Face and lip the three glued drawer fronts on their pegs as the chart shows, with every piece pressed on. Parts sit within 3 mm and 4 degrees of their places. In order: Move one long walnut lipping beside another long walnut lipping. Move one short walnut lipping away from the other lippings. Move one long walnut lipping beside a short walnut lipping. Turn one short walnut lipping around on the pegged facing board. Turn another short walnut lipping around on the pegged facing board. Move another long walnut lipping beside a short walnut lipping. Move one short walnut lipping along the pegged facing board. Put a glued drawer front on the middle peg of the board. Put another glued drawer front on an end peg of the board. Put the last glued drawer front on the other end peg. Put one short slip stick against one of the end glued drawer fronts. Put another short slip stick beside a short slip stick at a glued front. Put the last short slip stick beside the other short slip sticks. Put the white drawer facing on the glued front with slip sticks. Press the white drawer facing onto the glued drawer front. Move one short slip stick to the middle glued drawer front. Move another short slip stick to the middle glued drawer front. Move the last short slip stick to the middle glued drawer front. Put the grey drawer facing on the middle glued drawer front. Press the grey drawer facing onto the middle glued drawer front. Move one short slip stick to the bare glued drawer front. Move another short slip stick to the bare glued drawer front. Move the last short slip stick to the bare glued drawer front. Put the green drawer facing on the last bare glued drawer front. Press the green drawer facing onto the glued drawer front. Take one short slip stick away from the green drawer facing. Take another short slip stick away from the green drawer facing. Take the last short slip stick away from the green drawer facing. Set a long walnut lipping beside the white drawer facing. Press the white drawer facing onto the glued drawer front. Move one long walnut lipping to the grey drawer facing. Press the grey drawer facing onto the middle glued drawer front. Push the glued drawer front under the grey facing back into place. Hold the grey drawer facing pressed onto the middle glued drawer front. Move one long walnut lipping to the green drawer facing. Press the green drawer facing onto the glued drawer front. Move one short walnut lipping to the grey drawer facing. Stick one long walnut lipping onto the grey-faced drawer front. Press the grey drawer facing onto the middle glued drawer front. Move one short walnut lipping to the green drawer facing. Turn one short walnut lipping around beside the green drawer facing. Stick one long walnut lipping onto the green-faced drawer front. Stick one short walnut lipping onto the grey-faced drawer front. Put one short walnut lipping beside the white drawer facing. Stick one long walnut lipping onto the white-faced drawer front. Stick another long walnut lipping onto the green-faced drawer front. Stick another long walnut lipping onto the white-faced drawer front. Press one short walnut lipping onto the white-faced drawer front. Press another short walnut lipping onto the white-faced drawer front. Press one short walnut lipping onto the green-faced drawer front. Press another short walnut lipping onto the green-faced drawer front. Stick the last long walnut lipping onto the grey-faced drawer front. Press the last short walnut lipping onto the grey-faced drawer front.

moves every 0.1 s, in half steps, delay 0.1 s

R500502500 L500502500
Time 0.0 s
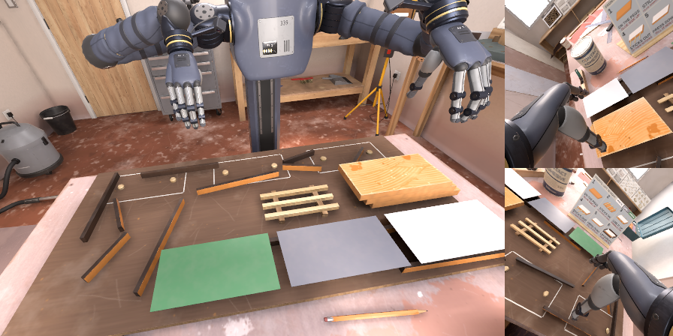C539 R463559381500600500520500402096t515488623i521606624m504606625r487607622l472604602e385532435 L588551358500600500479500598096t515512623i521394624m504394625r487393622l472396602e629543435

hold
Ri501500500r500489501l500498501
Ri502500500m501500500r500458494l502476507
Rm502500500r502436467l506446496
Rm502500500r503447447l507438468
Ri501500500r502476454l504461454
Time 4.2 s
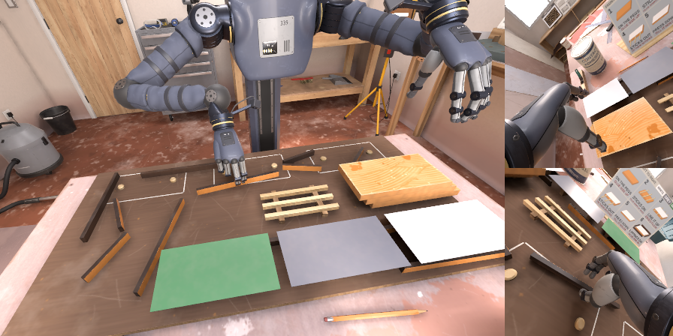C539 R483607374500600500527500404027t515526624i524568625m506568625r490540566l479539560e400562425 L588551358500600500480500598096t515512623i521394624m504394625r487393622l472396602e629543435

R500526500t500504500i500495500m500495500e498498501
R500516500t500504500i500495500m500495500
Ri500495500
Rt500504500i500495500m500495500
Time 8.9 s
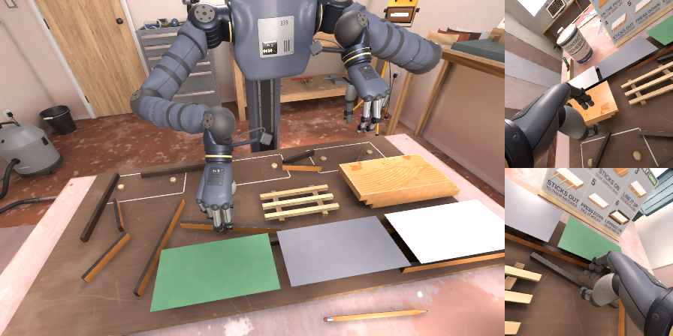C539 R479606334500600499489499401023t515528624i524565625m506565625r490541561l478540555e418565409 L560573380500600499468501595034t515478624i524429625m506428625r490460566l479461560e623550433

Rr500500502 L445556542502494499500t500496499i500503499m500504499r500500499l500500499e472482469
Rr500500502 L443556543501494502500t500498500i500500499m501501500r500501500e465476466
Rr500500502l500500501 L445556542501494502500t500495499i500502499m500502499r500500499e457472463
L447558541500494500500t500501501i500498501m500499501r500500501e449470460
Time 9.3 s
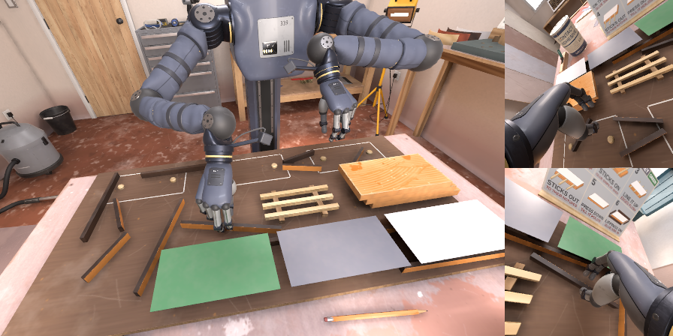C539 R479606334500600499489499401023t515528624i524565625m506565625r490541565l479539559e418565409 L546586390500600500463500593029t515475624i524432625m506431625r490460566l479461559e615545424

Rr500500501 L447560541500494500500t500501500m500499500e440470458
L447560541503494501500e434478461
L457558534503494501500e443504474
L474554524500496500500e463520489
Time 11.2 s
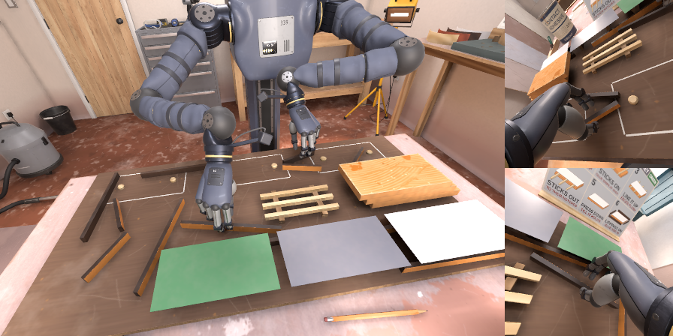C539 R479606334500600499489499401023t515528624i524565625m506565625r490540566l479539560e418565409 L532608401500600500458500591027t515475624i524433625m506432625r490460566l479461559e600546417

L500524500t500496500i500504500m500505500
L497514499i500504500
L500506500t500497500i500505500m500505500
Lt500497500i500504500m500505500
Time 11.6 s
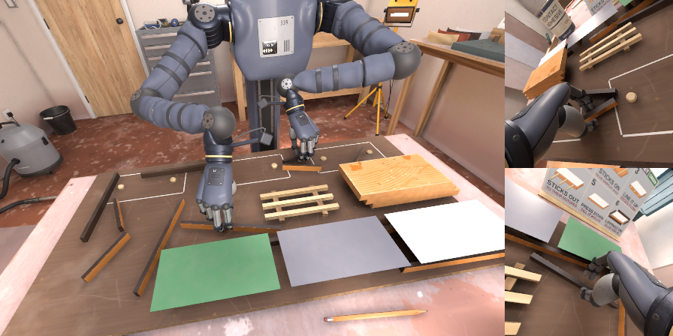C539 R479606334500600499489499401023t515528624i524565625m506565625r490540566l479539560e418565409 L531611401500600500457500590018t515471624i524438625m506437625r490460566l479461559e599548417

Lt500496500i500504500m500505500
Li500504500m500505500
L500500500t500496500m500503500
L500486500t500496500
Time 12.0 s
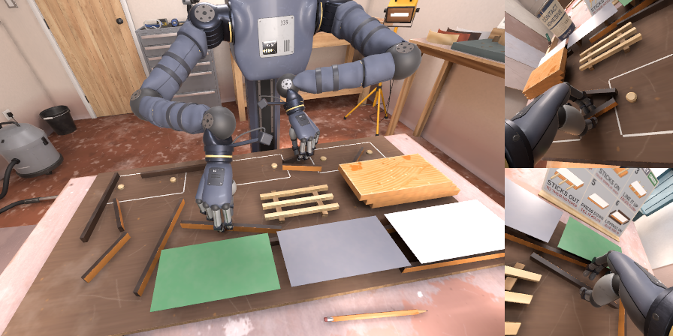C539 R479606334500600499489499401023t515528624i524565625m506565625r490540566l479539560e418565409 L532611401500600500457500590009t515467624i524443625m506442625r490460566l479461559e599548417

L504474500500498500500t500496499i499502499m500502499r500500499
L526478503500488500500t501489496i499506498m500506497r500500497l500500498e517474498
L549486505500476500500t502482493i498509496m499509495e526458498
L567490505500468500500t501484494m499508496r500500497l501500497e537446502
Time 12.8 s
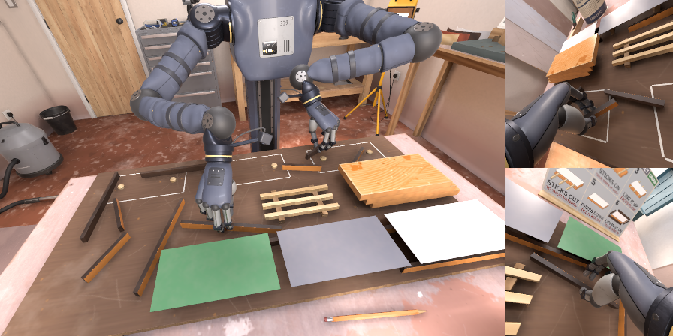C539 R479606334500600499489499401023t515528624i524565625m506565625r490540566l479539560e418565409 L550605403499600500432500573005t515464624i524445625m506444625r490460562l479460556e610537419

L579498506500462500500t502483494i498508497m499508496l500500498
L579502506502460499500t502484494r500499497l500499498
L580502508502460499500t502485495l500499498
L579502506500462500500t501486495i498508497m500507497e550494543
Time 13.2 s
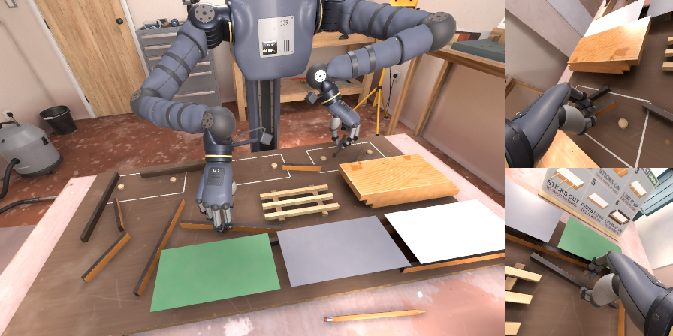C539 R479606334500600499489499401023t515528624i524565625m506565625r490540566l479539560e418565409 L567604404499600500414499550005t515464624i524444625m506445625r491460559l479460553e621534426

L579502506499462498500r499499499l500499499e547488542
L579502506501462497500l500499499
L579504506502462499500
L581506507500462500500t501487496r500499499
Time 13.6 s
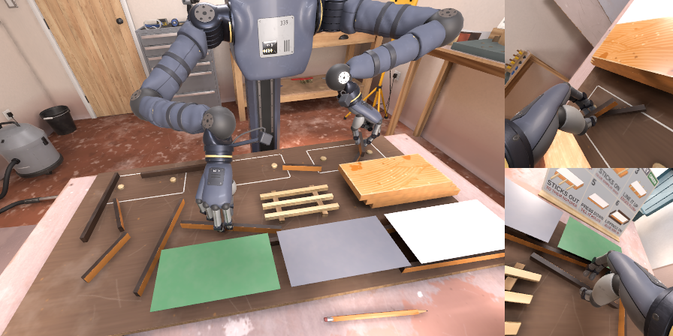C539 R479606334500600499489499401023t515528624i524565625m506565625r490540566l479539560e418565409 L584604406500600500403500523005t515464624i523444625m506444625r490459557l478459552e631533436

L580508508500464500500
L572516505499466498500e527494538
L562524503499470498500i499507498m500506497r500499499
L541530502500480500500
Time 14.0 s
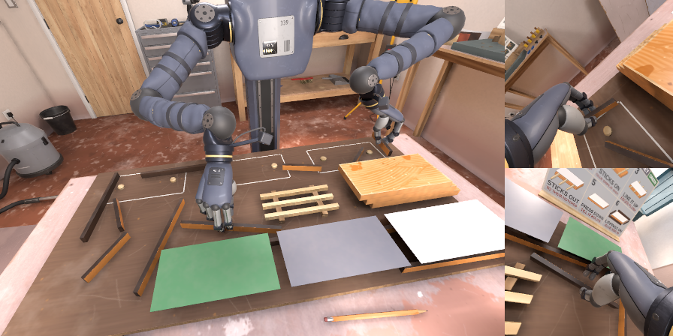C539 R479605334500600499489499401023t515528624i524565625m506565625r490540566l479539560e418565409 L601606407500600500400500496005t515465624i523445625m506445625r490458556l478458551e639533446

L521532503500490500500
L508524503t501488496i499506498
L500512500500498500500m499505497
Lt501489497i499505498m499505498
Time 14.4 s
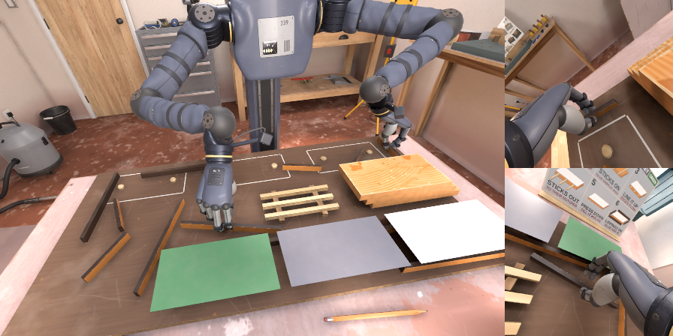C539 R479606334500600499489499401023t515528624i524565625m506565625r490540566l479539560e418565409 L608611408499600500401499486005t515465624i523445625m507445625r490457556l478458551e641535449

L500504500
hold
hold
R478498506500508500500t500496500i500504500m501504500 Lt501492497i500504498m500504498
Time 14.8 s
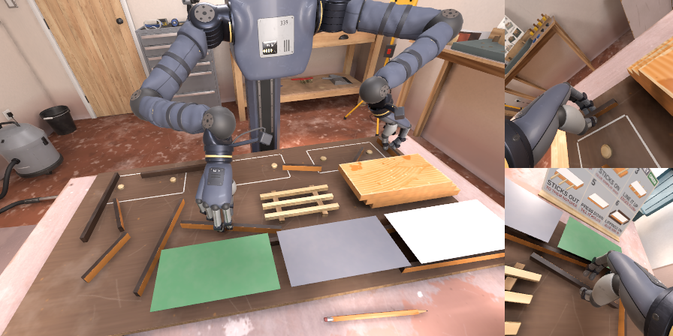C539 R479606334500600499489499401023t515528624i524565625m506565625r490540566l479539560e418565409 L607611408499600500401499485006t515465624i523445625m506445625r490457556l478458551e641535449

R457494512500518500500 Lt500497499i500501499m500501499
R436488520500526500500i500504500 Lt500501500i500499500m500499500
R421486525500532500500 L500500500t500502500i500498500m500498500
R414484524501534502500 L500490500t500503500i500497500m500496500
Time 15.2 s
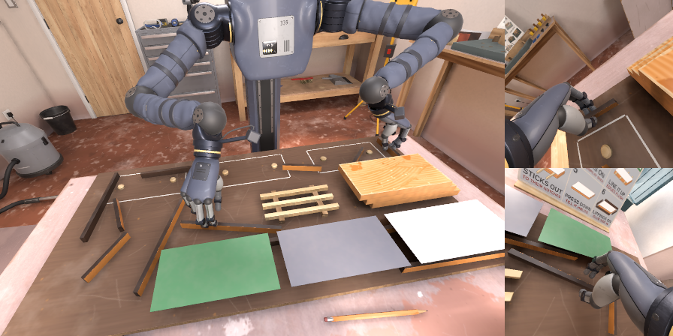C539 R466603338500600499471499404031t515524624i524570625m507569625r490541566l479539560e411563414 L608611408499600500401499485009t515467624i524444625m506443625r490457556l478458551e641535449

R412486525503536501500e455474526 L500480500t500504500i500495500m500495500
R413488527502536499500e456472528 L500476500t500506500i500492500m500492500r500502504l500502504
R413492527500536500500e459472529 L500478500t500503500r500501504l500501503
R413494527501536502500e462478532 L500488500i500495500r500502507l501502506
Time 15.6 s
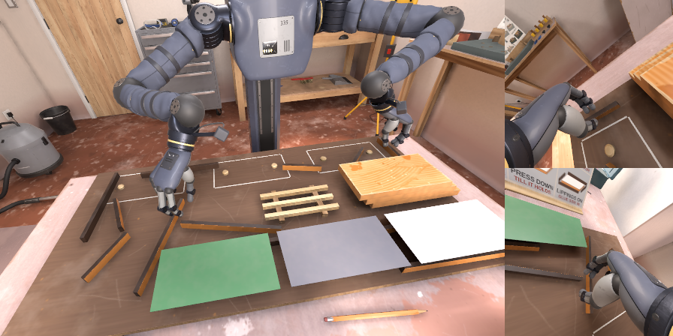C539 R449600343501600499449500414031t515524624i524570625m507569625r490541566l479539560e403559419 L608607408499600500401499485019t515472624i524438625m506437625r490458558l478460553e641533449

R413496527501536502500e466476530 L500498500
R413500527500536500500 Lr500500504l500500503
R412498525500536500500 Lr500500502l500500502
R412500525503534501500 Lr500500502l500500502
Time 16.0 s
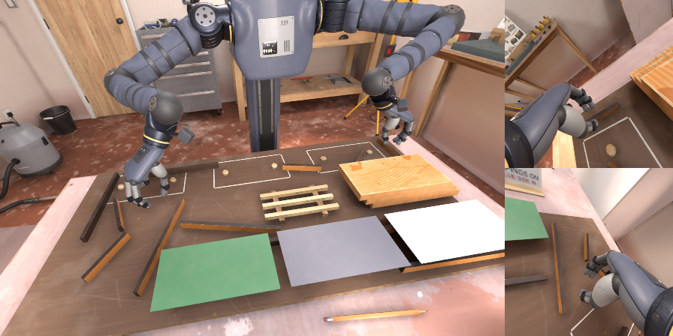C539 R430599348500600499428499431031t515524624i524570625m507569625r490541566l479539560e395554426 L608606408499600500401499485023t515472624i524434625m506434625r490459563l478460557e642533450

R412502525503534501500 Lr500500502
R413504527500536500500 Lr500500502
R413506527500536500500
R413510527500536500500
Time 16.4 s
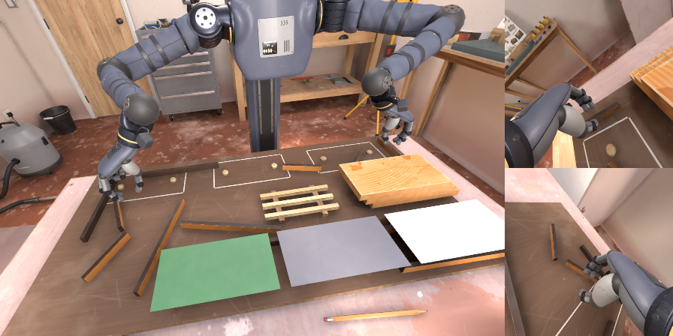C539 R411599354500600500412500453031t515524624i524570625m507569625r490541566l479539560e389548433 L608606408499600500401499485023t515472624i524434625m506434625r490459566l478461559e642533450

R415512526500536500500
R417512525501534502500
R420514523501532502500
R442524517500524500500
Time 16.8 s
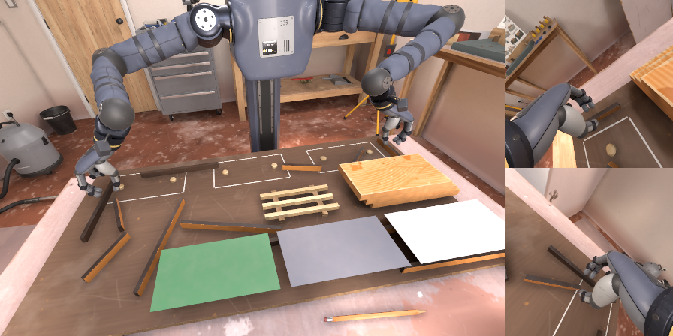C539 R390602360500600500402500480031t515524624i524570625m507569625r490541566l479539560e384541439 L608606408499600500401499485023t515472624i524434625m506434625r490459566l478461559e642533450

R467530509500514500500
R485522505
R496510502 L500502500
R500504500
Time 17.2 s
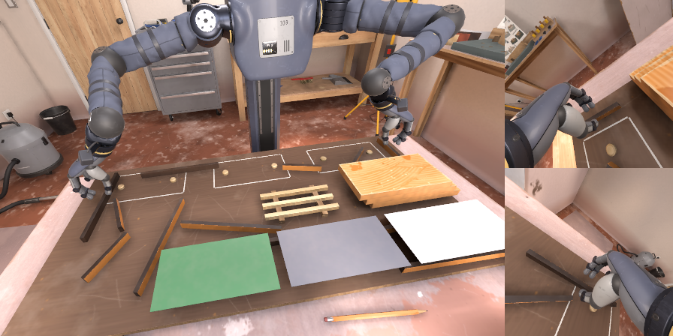C539 R385606362500600500401500487031t515524624i524570625m507569625r490541566l479539560e384541440 L607606408499600500401499485023t515472624i524434625m506434625r490459566l478461559e642533450

hold
hold
R500512500500502500500t500503500i500496500m500497500
R500522500m500496500
R500526500t500504500i500496500
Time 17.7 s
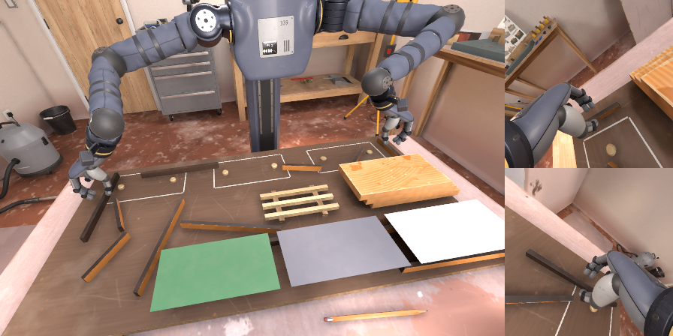C539 R385607362500600500401500487030t515524624i524569625m507569625r490541566l479539560e384542440 L607606408499600500401499485023t515472624i524434625m506434625r490459566l478461559e642533450

R500524500i500496500m500496500
R501516502t500503500i500496500m500496500
Ri500496500m500496500
Rt500503500i500495500m500496500
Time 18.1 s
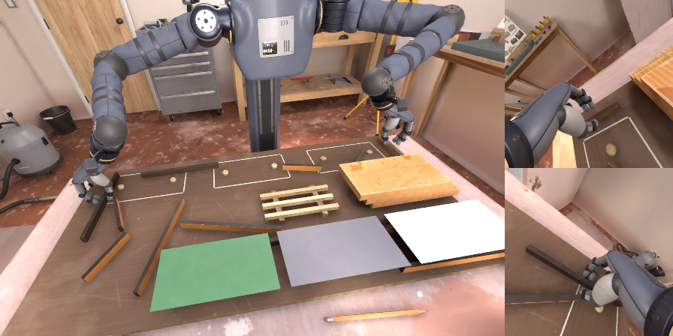C539 R385611362500600500401500487021t515528624i524564625m507564625r490541566l479539560e385544439 L607606408499600500401499485023t515472624i524434625m506434625r490459566l478461559e642533450

Ri500495500m500496500
Rt500503500i500495500m500496500
R500500500t500503500i500496500m500496500
R500488500t500503500
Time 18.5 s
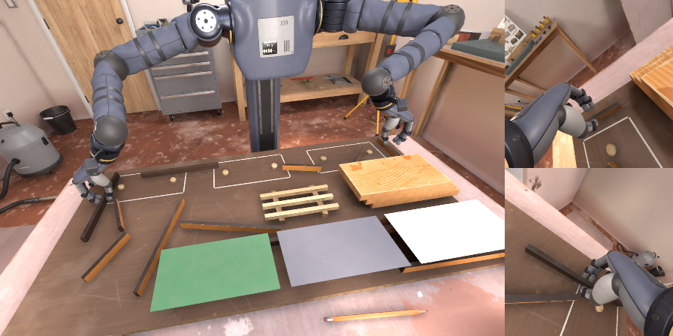C539 R385611362500600500401500487013t515531624i524558625m507559625r490541566l479539560e385544439 L607606408499600500401499485023t515472624i524434625m506434625r490459566l478461559e642533450

R502474495500498500500t500503500
R503470470500492500500t500504500
R505476442500482500500e515518472
R506480417500474500500t500499500e525526456
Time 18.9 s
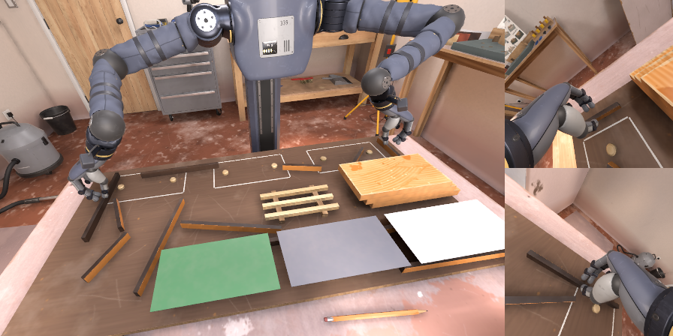C539 R386606359500600500401500485007t515535624i524556625m507556625r490541566l479539560e385544438 L607606408499600500401499485023t515472624i524434625m506434625r490459566l478461559e642533450

R508482403500470500500t500506498i499496499m499496499r500500499l500500499e535530445
R510490397500470500500t500502500i500501500m499500500r500500501l501500500e544530439
R511500395498468501500t500505499i500498499m500498499r500499500l500500499
R511510395498468501500t501509497i499496498m500496498r500500498l501500498
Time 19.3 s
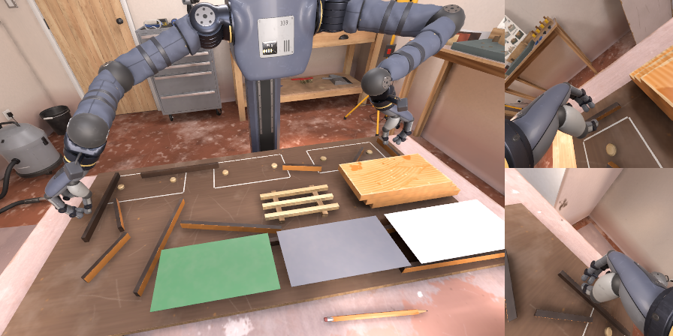C539 R387602339500600501406501465000t515539623i523554625m506554624r490540565l479539559e393551427 L607606408499600500401499485023t515472624i524434625m506434625r490459566l478461559e642533450

R508518398498468501500t501514495i499493497m500493497r500500497
R508524407498472501500t501510496i499495498m499495498r500500497l501501497
R507530423496478502500t499494502i501503501m500504502r500500502l500500502
R505532451496486502500t499494503r500500502l500500502
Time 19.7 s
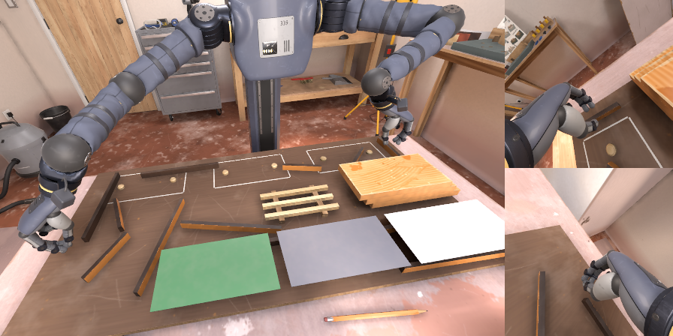C539 R389605317501600501417501444000t516544622i523552624m506551623r490540563l479539557e407554412 L607606408499600500401499485023t515472624i524434625m506434625r490459566l478461559e642533450

R500532478498492501500
R499522494i500502501r500500501l500500501
R499512498
hold
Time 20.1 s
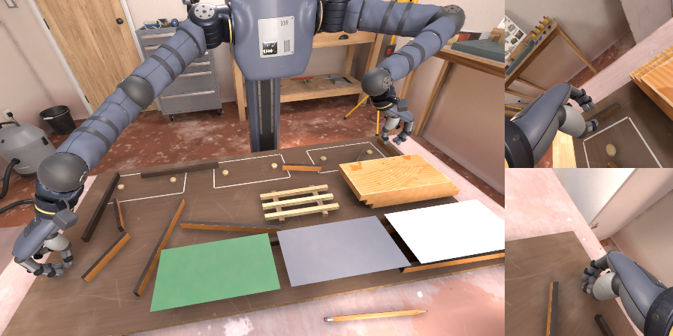C539 R390611310500600501421501438003t514538625i524555625m506556625r490540565l479539559e414555406 L607606408499600500401499485023t515472624i524434625m506434625r490459566l478461559e642533450

hold
hold
hold
R497492521500506500500t501492500i500507500m500508500
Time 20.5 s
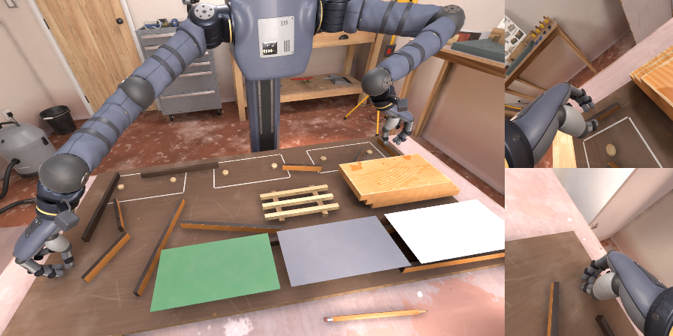C539 R390611310500600500421500438003t514538625i524556626m506556625r490540566l479539560e414555406 L607606408499600500401499485023t515472624i524434625m506434625r490459566l478461559e642533450

R495482545500514500500t501486500i500514500m500514500
R494476570500520500500
R494476588500526500500i500508500e431486565
R492480597500528500500
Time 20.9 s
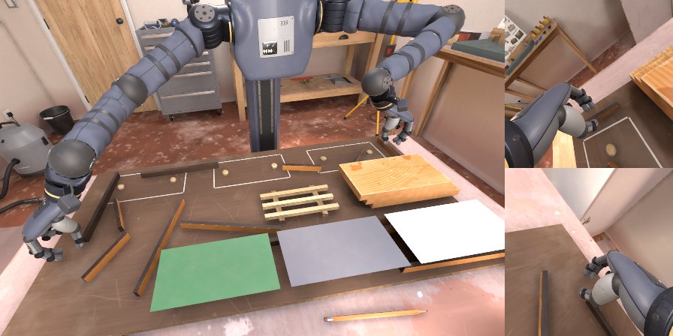C539 R389607321500600500415499448028t515526625i524569626m506568625r490540566l479539560e406556414 L607606408499600500401499485023t515472624i524434625m506434625r490459566l478461559e642533450

R491484600502530499500
R492486602502530499500
R494488601501530497500
R493492599501530497500
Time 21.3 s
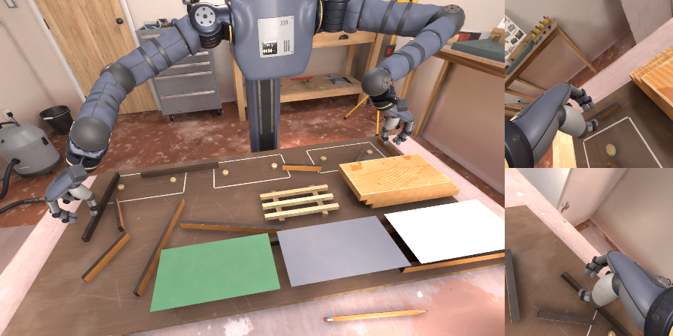C539 R387603343499600499405499468031t515524625i524570626m506570625r490540566l479539560e392551428 L607606408499600500401499485023t515472624i524434625m506434625r490459566l478461559e642533450

R492498593502528499500
R495512567502520499500
R497524539504512498500
R498522519
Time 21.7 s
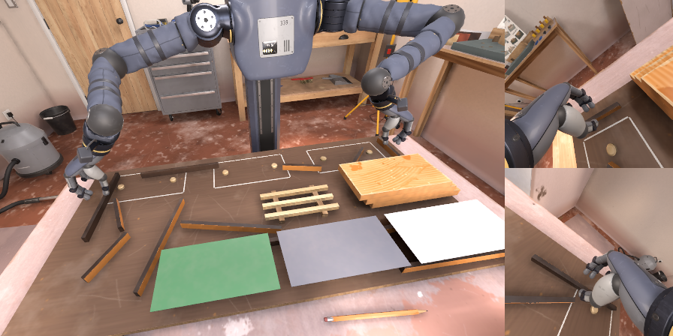C539 R386604360499600499401499484031t515524625i524570626m506570625r490540566l479539560e385543439 L607606408499600500401499485023t515472624i524434625m506434625r490459566l478461559e642533450

R499512507502502499500
hold
hold
hold
